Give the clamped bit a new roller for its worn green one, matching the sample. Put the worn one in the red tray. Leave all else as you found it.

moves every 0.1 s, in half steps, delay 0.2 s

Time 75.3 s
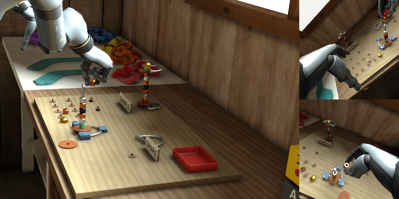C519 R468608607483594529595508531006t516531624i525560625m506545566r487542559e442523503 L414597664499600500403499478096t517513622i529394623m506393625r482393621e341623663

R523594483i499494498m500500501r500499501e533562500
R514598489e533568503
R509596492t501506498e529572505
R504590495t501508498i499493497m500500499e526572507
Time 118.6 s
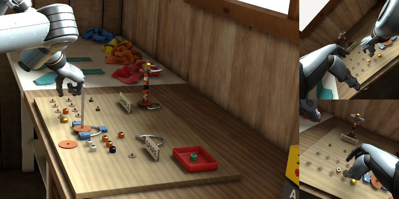C519 R439633650483594529595508531017t517523624i526570625m506544575r487540566e448556543 L414597664499600500403499478096t517513622i529394623m506393625r482393621e341623663

R501524497502498499500
hold
hold
hold
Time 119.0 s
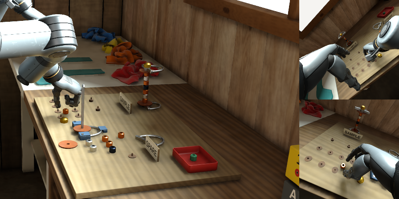C519 R438641651483594530595507532017t517523624i526570625m506544575r487540566e447562547 L415597664499600500403499478096t517513622i529394623m506393625r482393621e341623663

hold
R499510510t500505500i499493500
R499520517
R498524515t500505500i499493499
R498522508t500504500i499492499
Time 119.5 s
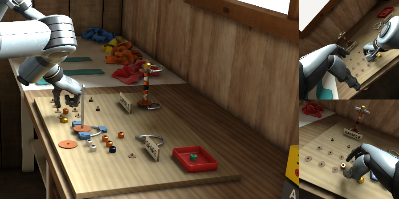C519 R438642652483594530595507532016t517524624i525568626m506544575r487540566e447563548 L415597664499600500403499478096t517513622i529394623m506393625r482393621e341623663

R499514503t500504500i500498500
Rt500501500i500499500
Rt501505498i500496498m500500499
R500502500t501508498i499491497m500500497r500500497
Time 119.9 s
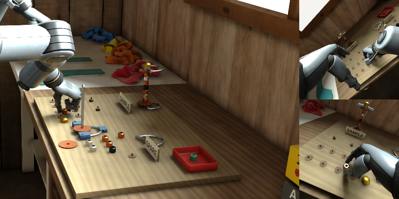C519 R438646654483594530595507532007t517528624i525561625m506544575r487540566e446567550 L415597664499600500403499478096t517513622i529394623m506393625r482393621e341623663

Rt501510497i499490496
Rm500500497r500500497
Rt501510498i499490497m500500497r500500497
Rt502510498m500500497r500500497
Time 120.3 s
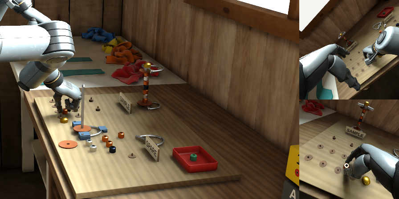C519 R438647654483594530595507532006t516530623i525560625m506544572r487540564e446567550 L415597664499600500403499478096t517513622i529394623m506393625r482393621e341623663

R500498500m500500497r500500497
R500492500
R500474500m500500497r500501497
R502452499e503468493
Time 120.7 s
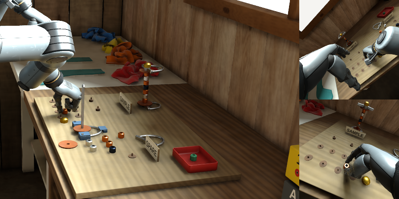C519 R438647654483594530595507532005t516530623i525560625m506544569r487540561e446567550 L415597664499600500403499478096t517513622i529394623m506393625r482393621e341623663

R504426495e505446485
R505404490t503510497m500500497r500501498e507440477
R513398475e512442462
R520402461e513440449
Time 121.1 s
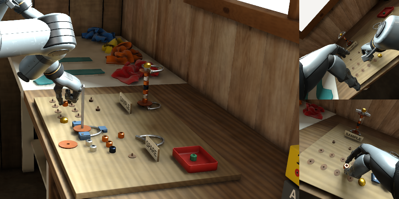C519 R438637654483594530595507532005t516530623i525560625m506544566r487541558e446560548 L415597664499600500403499478096t517513622i529394623m506393625r482393621e341623663

R529414444e515444434
R535424431e515452419
R542440420e515464408
R543456411e511472401
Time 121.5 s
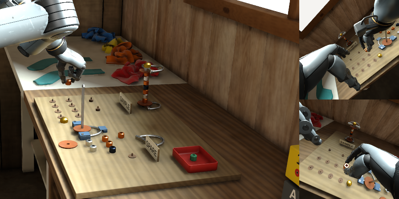C519 R442616646483594530595507532005t516531623i525560625m506544564r486542556e449548537 L415597664499600500403499478096t517513622i529394623m506393625r482393621e341623663

R546468407
R549472405
R548474404
R546480407e483490402
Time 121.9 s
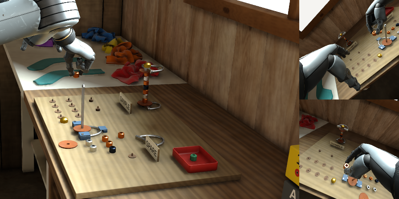C519 R451605627483594530595507532005t516531623i525560625m506544564r486542556e452541516 L415597664499600500403499478096t517513622i529394623m506393625r482393621e341623663

R535502431e485496431
R519522459
R501524497
R488514522498502501500t504509498m500501500r500501500
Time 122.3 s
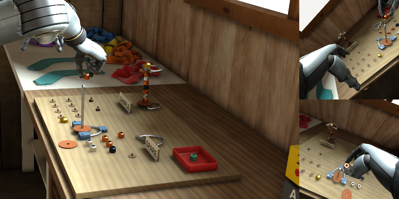C519 R461602609483594530595507532005t516531623i525560625m506544564r486542556e449540496 L415597664499600500403499478096t517513622i529394623m506393625r482393621e341623663

R488506522
hold
hold
hold
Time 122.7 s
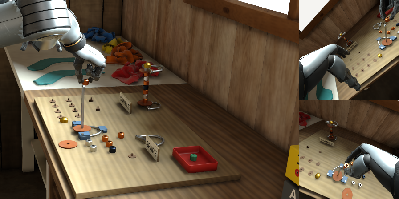C519 R460606610483594529595508531006t517530623i525560625m506545563r486543556e451542498 L415598664499600500403499478096t517513622i529394623m506393625r482393621e341623663

hold
hold
hold
hold
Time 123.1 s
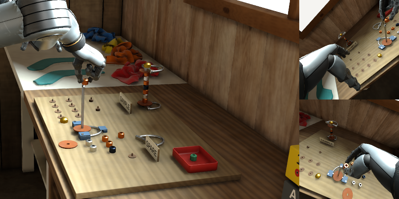C519 R460605610483594530595508531006t518530623i525560625m506545564r486543556e451541498 L415597664499600500403499478096t517513622i529394623m506393625r482393621e341623663

hold
R500500500
R498500504
R495500508
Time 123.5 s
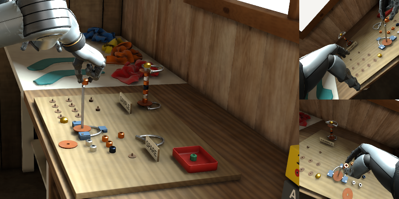C519 R460605610483594530595508531006t518530623i525560625m506545564r486543556e451541498 L415597664499600500403499478096t517513622i529394623m506393625r482393621e341623663

R495500510
R495502510
R495502510
R494502509
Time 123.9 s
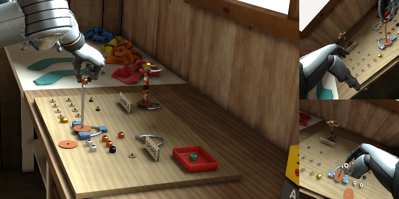C519 R459606612483594529595508531006t518530623i525560625m506545564r486543556e451542499 L415597664499600500403499478096t517513622i529394623m506393625r482393621e341623663

R495500508t501510498
R498502504
hold
R502504499
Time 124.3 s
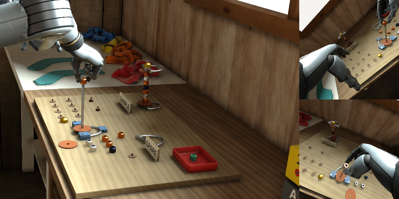C519 R458606614483594530595508531006t517530624i525560625m506545564r486543556e451542501 L415597664499600500403499478096t517513622i529394623m506393625r482393621e341623663

hold
R501504502
hold
R500504500
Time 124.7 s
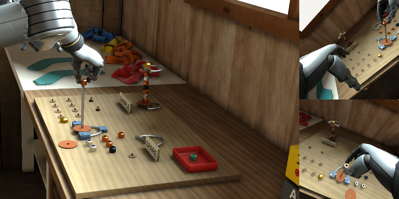C519 R458607614483594530595508531006t516530624i525560625m506545564r486543556e452542502 L415597664499600500403499478096t517513622i529394623m506393625r482393621e341623663

R500504500
R500504500
R500504500
R500506500
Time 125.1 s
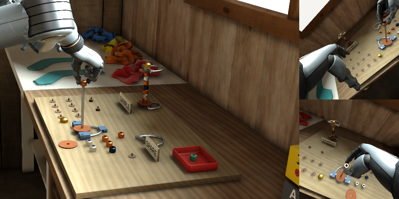C519 R458608614483594530595508531006t516530624i525560625m506545564r486543556e452543502 L415597664499600500403499478096t517513622i529394623m506393625r482393621e341623663

R500508500
R500510500
R500500500
hold
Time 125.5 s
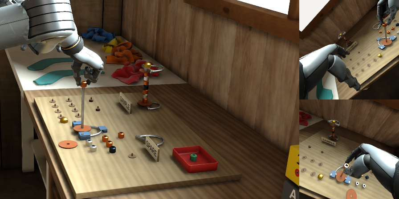C519 R458609614483594530595507531006t516530624i525560625m506545564r486543556e452544502 L415597664499600500403499478096t517513622i529394623m506393625r482393621e341623663

hold
hold
hold
hold
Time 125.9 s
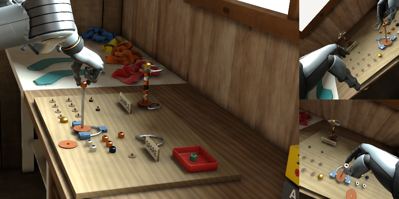C519 R458609614483594529595508531006t516530624i525560625m506545564r486543556e452544502 L415597664499600500403499478096t517513622i529394623m506393625r482393621e341623663

hold
R499500498t503510497i499490496
R501502497
R501506497
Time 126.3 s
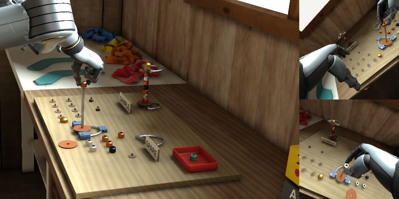C519 R458609614483594530595508531006t516530624i525560625m506545564r486543556e452544502 L415597664499600500403499478096t517513622i529394623m506393625r482393621e341623663

R500508500
R498506501
R500502500
hold
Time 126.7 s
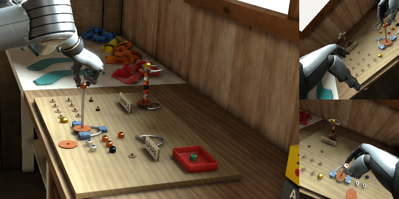C519 R458610614483594529595508531006t517530623i525560625m506545564r486543556e452544502 L415597664499600500403499478096t517513622i529394623m506393625r482393621e341623663

hold
R500514500
R500532500
R499554498
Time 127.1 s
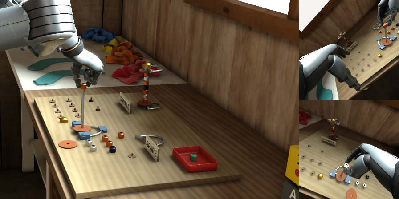C519 R458610614483594530595507531006t517530623i525560625m506545564r486543556e452544502 L415597664499600500403499478096t517513622i529394623m506393625r482393621e341623663

R497570499
R498580501e511542514
R500582500e510542515
R499580498e509544514
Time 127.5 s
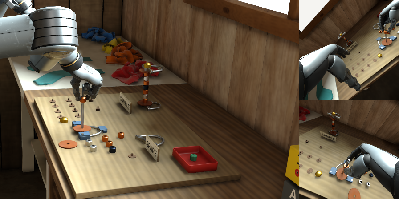C519 R458623614483594529595508531006t517530623i525560625m506545564r486543556e454551504 L415597664499600500403499478096t517513622i529394623m506393625r482393621e341623663

R497572499
R499554498
R499536498
R500516500
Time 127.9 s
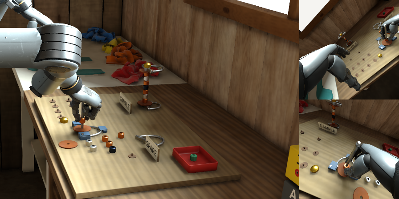C519 R458638614483594529595508531006t517530623i525560625m506545564r486543556e456560507 L415597664499600500403499478096t517513622i529394623m506393625r482393621e341623663

hold
hold
hold
Rt502507498i499492497
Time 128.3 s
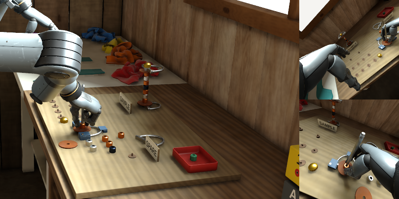C519 R458643614483594530595507531006t517530623i525560624m506545564r486543556e456564507 L415597664499600500403499478096t517513622i529394623m506393625r482393621e341623663

R500498500t501503499i500497499
Rt500499500i500501500
Rt500499500i500501500
Rt500498500i500502500
R501498497t500498500i500502500
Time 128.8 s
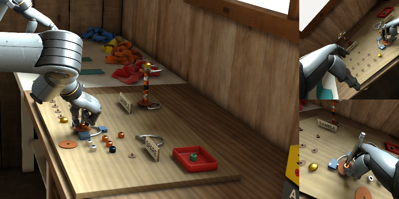C519 R458643614483594529595507531008t517529623i525561625m506545564r486543556e456564507 L415597664499600500403499478096t517513622i529394623m506393625r482393621e341623663

R508492483t500495500i500507500m500500502r500499502
R519486462m500499505r500499505
R527480434i500505500m500498507r500499505e488474432
R532478412i500503500m500499507r500499505e479466414
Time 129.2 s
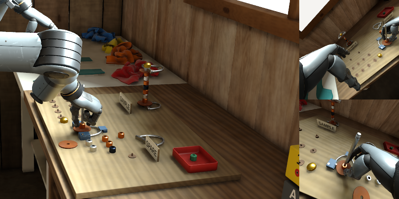C519 R460642611483594529595507531014t517525623i525566625m506545565r486542557e456563506 L415597664499600500403499478096t517513622i529394623m506393625r482393621e341623663

R533474402m500500506r500499505
R532476400r500499504
R528494405r500499503
R525510416m500500501
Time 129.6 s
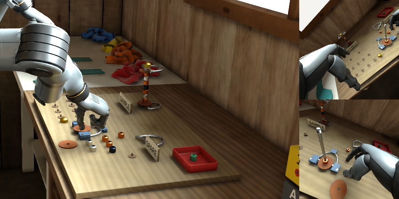C519 R466636593483594530595507531017t516523623i526570625m506544573r487541564e452557488 L415597664499600500403499478096t517513622i529394623m506393625r482393621e341623663

R515526448e479502463
R506536480500498500500r500500501e497510492
R503526498
R501510502
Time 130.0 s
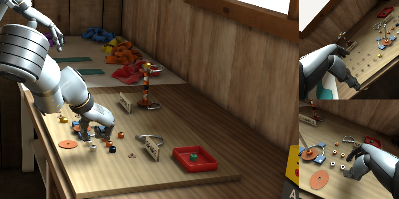C519 R471638578483594530595507531017t516523623i526570625m506544574r487540566e444556473 L415597664499600500403499478096t517513622i529394623m506393625r482393621e341623663

hold
hold
hold
hold
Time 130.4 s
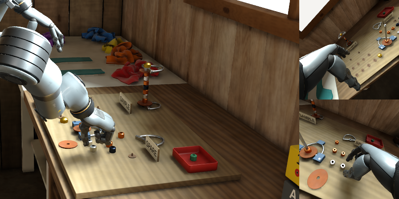C519 R471642578483594530595507532017t516523623i526570625m506544574r487540567e445557473 L415597664499600500403499478096t517513622i529394623m506393625r482393621e341623663

R499510510t500502500i500498500
R496520517t500504500i499496500
R495526515t500504500
R496522509t500504500i499496500
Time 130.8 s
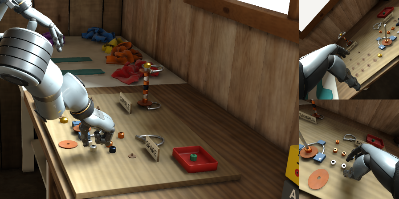C519 R471643579483594530594507532016t517524623i526569625m506544574r487540567e446558474 L415597664499600500403499478096t517513622i529394623m506393625r482393621e341623663

R499514503t500503500i499496500
R500506500t500503500i499496500
Rt500503500i499495500
Rt500504500i499495500
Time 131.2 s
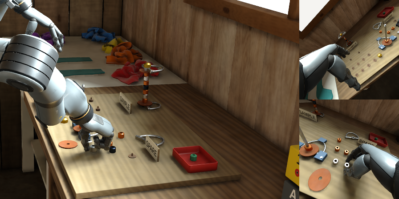C519 R470647581483594529595507532009t517528623i525564625m506544574r487540567e447561477 L415597664499600500403499478096t517513622i529394623m506393625r482393621e341623663

Rt500499500i500499500
Rt501504499i500496498r500500499
Rt501508498i499493497m500500497r500500497
Rt501511497i499491497
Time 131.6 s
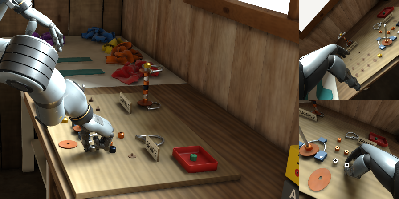C519 R470647581483594530595507532007t516529624i525561625m506544574r487540567e447562477 L415597664499600500403499478096t517513622i529394623m506393625r482393621e341623663

R500496500m500500497r500500497
R500490500i499491497m500500497r500500497
R499474503m500500497r500500497
R498456508t503509498i499490497m500500497r500500497
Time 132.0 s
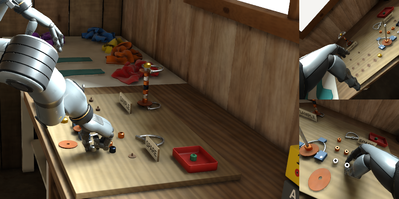C519 R470647581483594530595507532005t515531623i525561625m506544571r487540563e447562477 L415597664499600500403499478096t517513622i529394623m506393625r482393621e341623663

R493434526m500500497r500500497
R487420543e505454527
R483412556m500500497r500501497e507448538
R482410561e508452542
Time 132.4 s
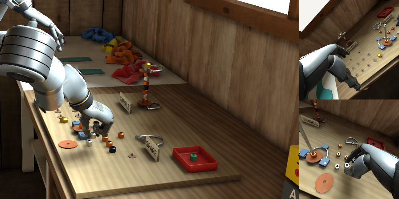C519 R469636584483594530595507532005t516531623i525560625m506544567r487540560e447557477 L415597664499600500403499478096t517513622i529394623m506393625r482393621e341623663

R482412561e506454543
R482414561m500501498r500501499
R482424558
R481438557
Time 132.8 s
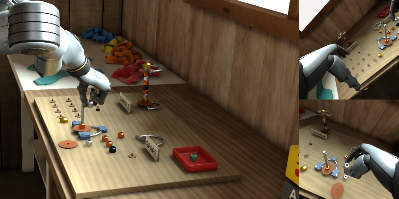C519 R466619596483594530595507532005t516531623i525560625m506544565r487541557e448546485 L415597664499600500403499478096t517513622i529394623m506393625r482393621e341623663

R479464549
R481486538
R489498521
hold
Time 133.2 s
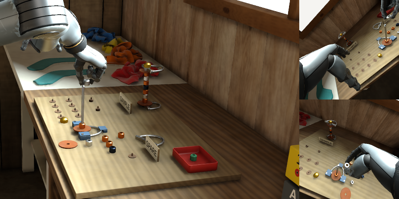C519 R460606609483594529595507532005t516531623i525560625m506545563r487542557e450540495 L415597664499600500403499478096t517513622i529394623m506393625r482393621e341623663

hold
hold
hold
hold
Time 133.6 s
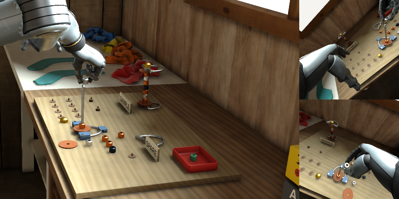C519 R460606610483594530595507532005t516531623i525560625m506545563r487542557e450540498 L415597664499600500403499478096t517513622i529394623m506393625r482393621e341623663

hold
R498498501
R496498505e499492510
R494500509
R493502511
R493502511
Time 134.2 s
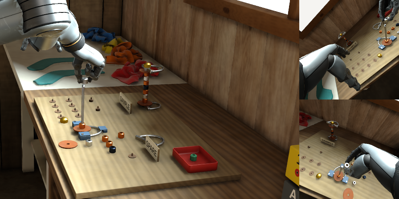C519 R459606611483594530595507532005t516531623i525560625m506545563r487542557e450540499 L415597664499600500403499478096t517513622i529394623m506393625r482393621e341623663

R494500509
R494500509
R496502505
hold
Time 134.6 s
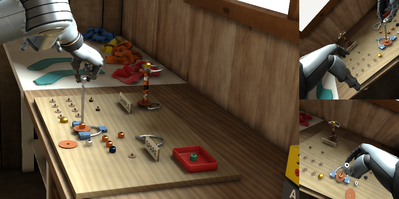C519 R458606613483594530595507532005t516531623i525560625m506545563r487542557e451539501 L415597664499600500403499478096t517513622i529394623m506393625r482393621e341623663

R500504500
R501504502
R503504501
hold
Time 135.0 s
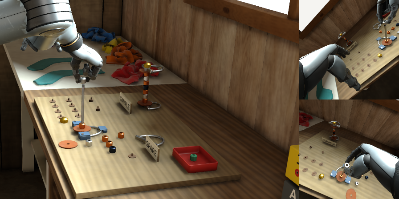C519 R457607614483594530595507532005t516531623i525560625m506545563r487542557e451540502 L415597664499600500403499478096t517513622i529394623m506393625r482393621e341623663

R500502500
R500504500
R499506498
R499504498
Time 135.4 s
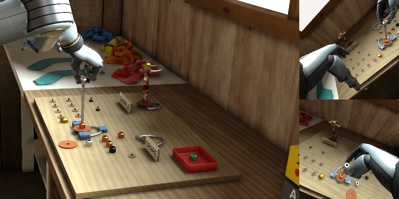C519 R458607614483594530595507532005t516531623i525560625m506545563r487542557e451540502 L415597664499600500403499478096t517513622i529394623m506393625r482393621e341623663

R500504500
R500506500
R500508500
R500510500
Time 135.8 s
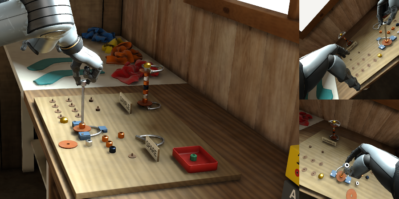C519 R458608614483594530595507532005t516531623i525560625m506545563r487542557e451541503 L415597664499600500403499478096t517513622i529394623m506393625r482393621e341623663

hold
hold
hold
R499518498
